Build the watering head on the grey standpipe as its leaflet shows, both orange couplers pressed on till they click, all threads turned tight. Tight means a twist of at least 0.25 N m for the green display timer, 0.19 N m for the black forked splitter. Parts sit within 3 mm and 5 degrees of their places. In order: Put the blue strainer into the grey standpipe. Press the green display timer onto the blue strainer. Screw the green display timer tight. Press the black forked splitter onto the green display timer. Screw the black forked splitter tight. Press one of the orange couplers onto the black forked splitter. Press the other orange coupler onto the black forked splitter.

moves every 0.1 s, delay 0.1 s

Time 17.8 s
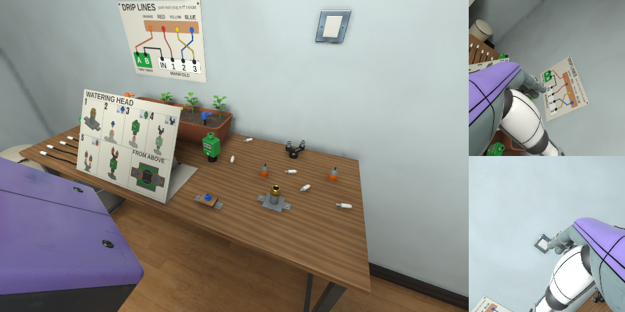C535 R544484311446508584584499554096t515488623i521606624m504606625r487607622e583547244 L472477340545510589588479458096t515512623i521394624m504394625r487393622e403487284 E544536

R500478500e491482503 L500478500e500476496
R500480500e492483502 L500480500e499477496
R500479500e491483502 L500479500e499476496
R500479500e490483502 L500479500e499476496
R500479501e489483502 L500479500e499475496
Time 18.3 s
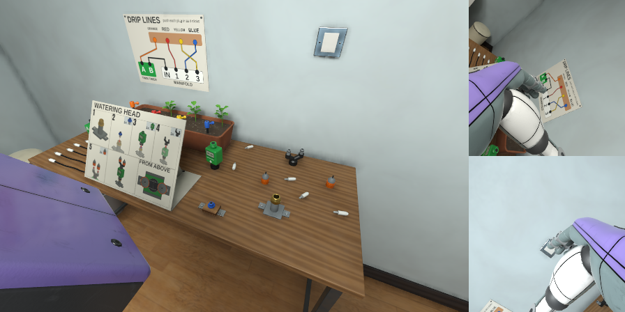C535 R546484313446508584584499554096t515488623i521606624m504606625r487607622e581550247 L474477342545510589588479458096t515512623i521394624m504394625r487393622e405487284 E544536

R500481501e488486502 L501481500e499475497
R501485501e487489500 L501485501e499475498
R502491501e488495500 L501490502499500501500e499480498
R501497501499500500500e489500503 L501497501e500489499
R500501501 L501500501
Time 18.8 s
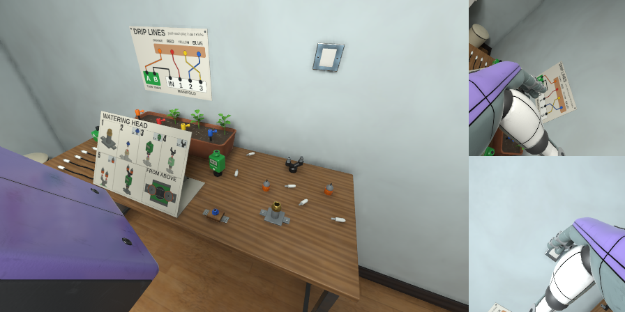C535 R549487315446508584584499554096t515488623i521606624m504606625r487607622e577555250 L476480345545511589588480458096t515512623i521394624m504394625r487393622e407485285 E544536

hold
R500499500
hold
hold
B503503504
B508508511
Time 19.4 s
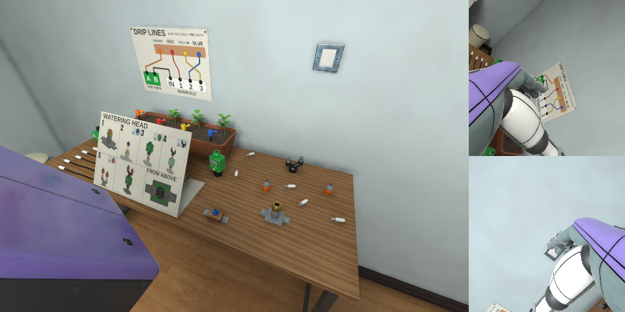C535 R549487316446509584584499554096t515488623i521606624m504606625r487607622e575555251 L476480345545512589588480458096t515512623i521394624m504394625r487393622e407484285 E544536

B515514519
B522521527
B527527534
B531531540
B534534544
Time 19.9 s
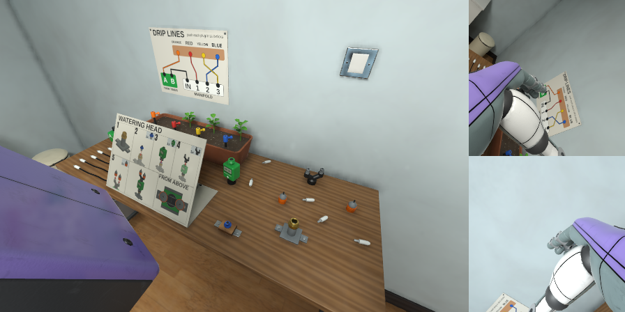C535 R549487316446509584584499554096t515488623i521606624m504606625r487607622e576555247 L476480345545512589588480458096t515512623i521394624m504394625r487393622e408484284 E544536

B537536547
B538538549
B537538548
B536537547
B534534544
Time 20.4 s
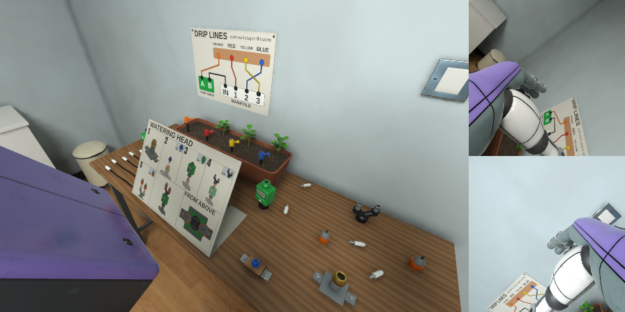C535 R549487316446509584584500554096t515488623i521606624m504606625r487607622e576555246 L476480345545512589588480458096t515512623i521394624m504394625r487393622e408485283 E544536

B530530540
B526526535
B521520527
B515514519
B509508511
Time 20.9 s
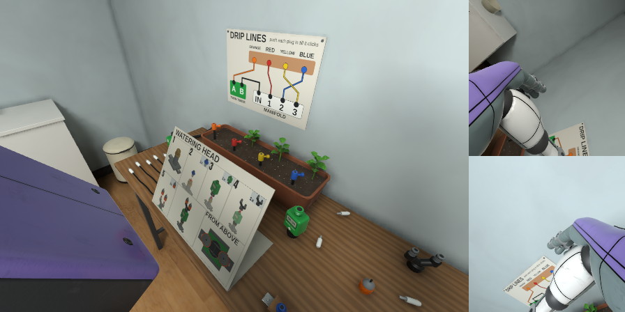C536 R549487316446509584584499554096t515488623i521606624m504606625r487607622e576555250 L476480345545512588588479458096t515512623i521394624m504394625r487393622e407484284 E544536

hold
hold
hold
hold
hold
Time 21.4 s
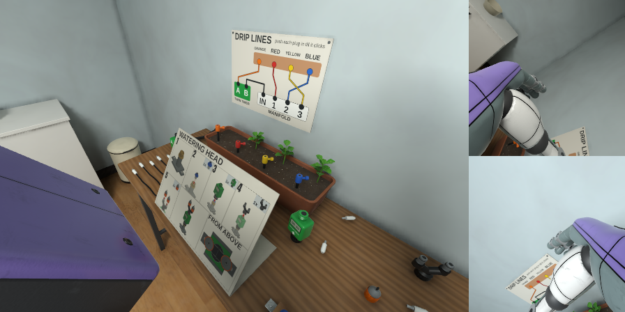C535 R549487316446509584584499554096t515488623i521606624m504606625r487607622e575555251 L476480345545511589588480458096t515512623i521394624m504394625r487393622e407485285 E544536

E499501
E485506
E459516
E425529
E392541
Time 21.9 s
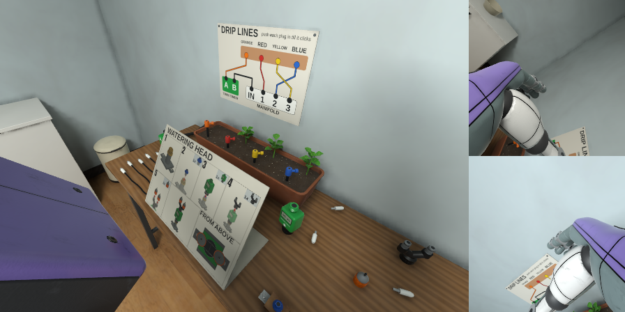C537 R544487318442509581581499559096t515488623i521606624m504606625r487607622e574555255 L470480344540512591590480463096t515512623i521394624m504394625r487393622e404484280 E541537

E369550
E359554
E364552
E383545
E413533
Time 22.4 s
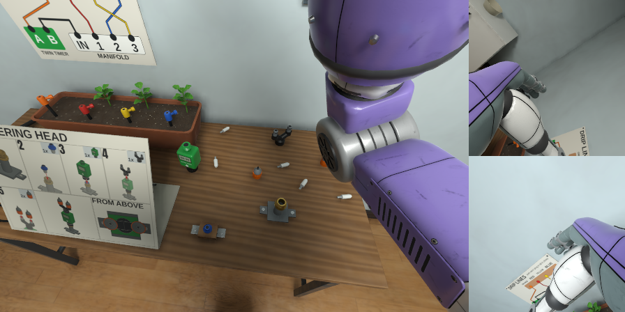C552 R475481329403509523523499597096t515488623i521606624m504606625r487607622e539549300 L402474300471512595593480531096t515512623i521394624m504394625r487393622e394479208 E501553

hold
hold
hold
hold
hold
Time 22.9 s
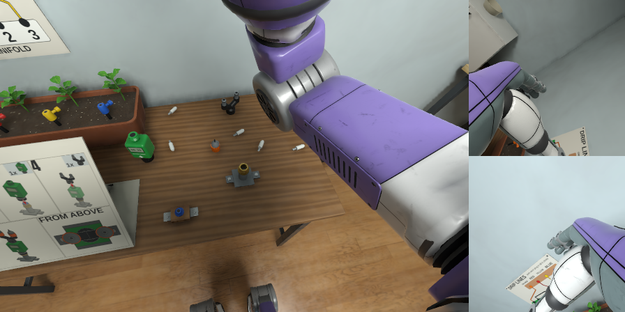C557 R453480321400509500500499600096t515488623i521606624m504606625r487607622e522548309 L389473276450512586583480552096t515512623i521394624m504394625r487393622e402477185 E487558

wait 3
Ri499500500m500490500r500497501
Ri497500500m500466493r500476499
Ri495500500m501445471r501442481
Ri495500500m502451457r502440455
Rm502473461r503462449
Rm501492479
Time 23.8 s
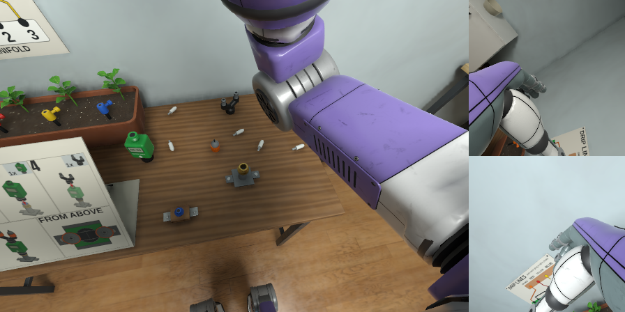C557 R453480321400509500500499600079t515488623i517605624m505559608r487563613e522548309 L389473276450512586583480552096t515512623i521394624m504394625r487393622e402477185 E487558

Rm501498493r501499489
Rm500500495r500500495
Rm500500496
hold
hold
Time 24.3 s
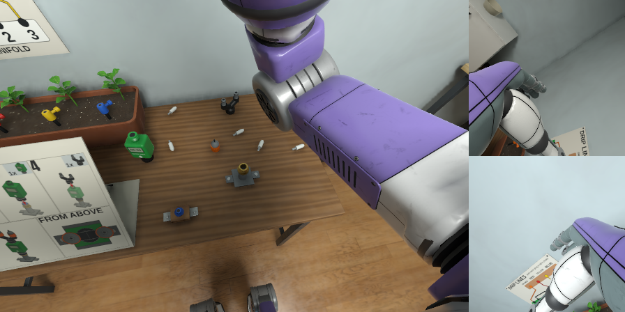C557 R453480321400509500500499600072t515488623i515605624m506544575r490540567e522548309 L389473276450512586583480552096t515512623i521394624m504394625r487393622e402477185 E487558

hold
hold
R501506499500499499500t500505502i500490502e509502503
R502513498500498498500t500510502i500484502e521504506
R504526496500496497500t500511501i500484501e536510508
R507538495500494495500t500512500i500489500e550513507
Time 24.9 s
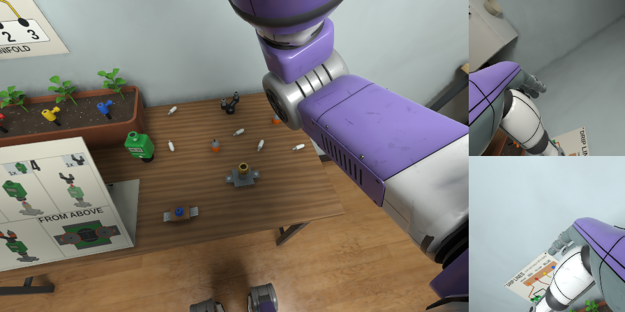C557 R453484321401510498498499600059t515495625i515593626m506544574r490540567e526548310 L389473276450511586583480552096t515512623i521394624m504394625r487393622e402477185 E487558

R508549494500492494500t500510500i500489500e557518503
R509556492501490493500t500511500i500495500e547531492
R509559491501490492500t500510500i500496500e534540483
R509559491501490492500t500504500i500495500r500500499
R509559492501490492500t501516498i502481497m500500497r500500497
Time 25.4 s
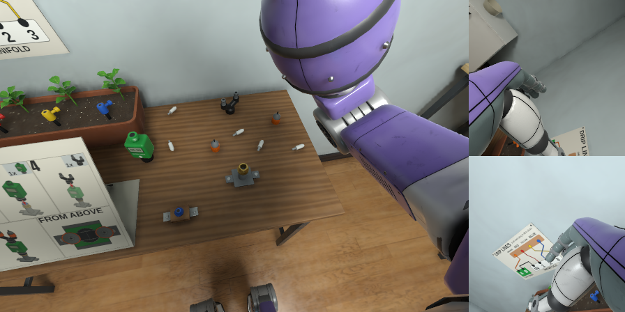C557 R458511316404522484483499599036t515511625i515581626m506544574r490540567e549562308 L389473276450511586583480551096t515512623i521394624m504394625r487393622e402477185 E487558

R509559492501490492500t500502500i500499500m500499500r500500499
R509559491502490492500m500500501
R509560491502490492500i499510501r500500501
R509559491503491493500
R508560491503491493500e533511476
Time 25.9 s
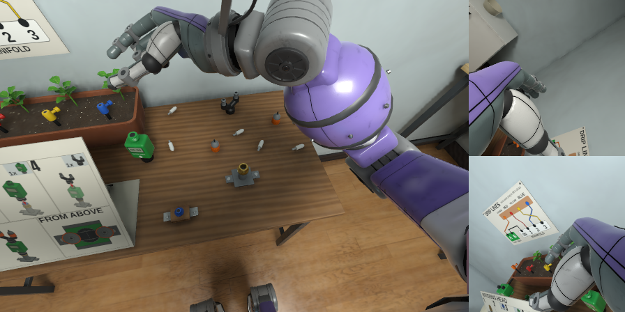C557 R463543311412536468466500594032t515514625i515579625m506544574r490540565e567577295 L389473276450512586583480551096t515512623i521394624m504394625r487393622e402477185 E487558

R508560491503490493500
R509560491503490492500
R509559491503491493500
R508558491503491493500
R508559491504491493500
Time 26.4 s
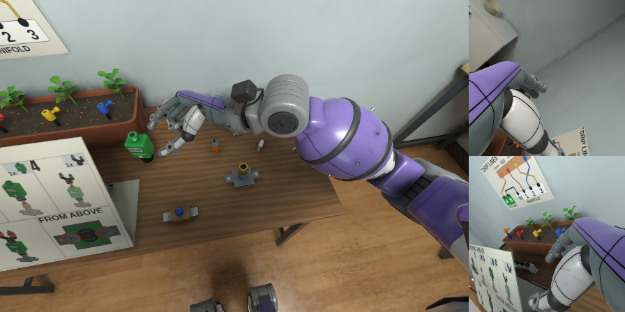C557 R467572306423547458452500588033t515514625i515580625m506544575r490540566e582581283 L389473276450511586583480552096t515512623i521394624m504394625r487393622e402477185 E487558

R509560491505490493500
R509559491505490494500
R508557491504491494500
R507553492504492494500
R506544493504493495500
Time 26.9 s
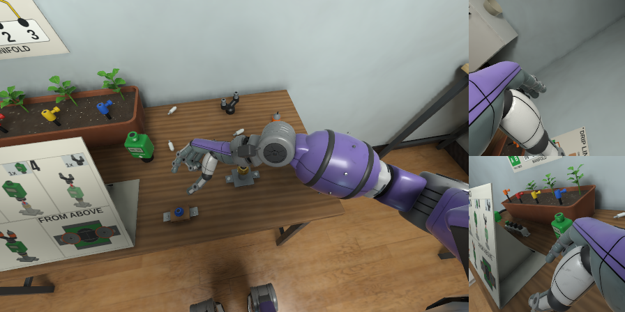C557 R472606300438560449436500577033t515514625i515580625m506544575r490540566e587582277 L389473276450512586583480552096t515512623i521394624m504394625r487393622e402477185 E487558

R505532495503495496500
R503519497502497498500
R501509498
hold
hold
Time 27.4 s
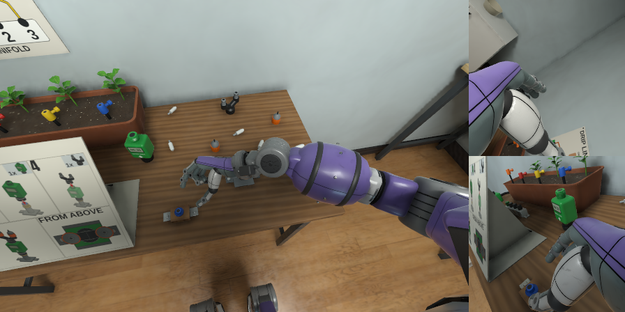C557 R474618298444564447431500573033t515514625i515580625m506544575r490540566e586583276 L389473276450512586583480552096t515512623i521394624m504394625r487393622e402477185 E487558

hold
R498503499t500506500i500495500
R495507498
R490514495t500506500i500495500
R487518493500500499500t500505500i500495500
R486519491t500504500i500495500
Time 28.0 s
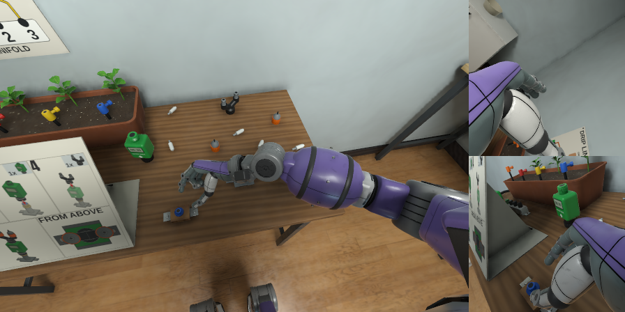C557 R472621297444564447431500573025t515519625i515575625m506544575r490540566e584585275 L389473276450512586583480552096t515512623i521394624m504394625r487393622e402477185 E487558

R487518491t500505500i500495500
R489515491t500505500i500495500
R491511492t500505500i500495500
R494507495t500505500i500495500
R496504496t500505500i500495500
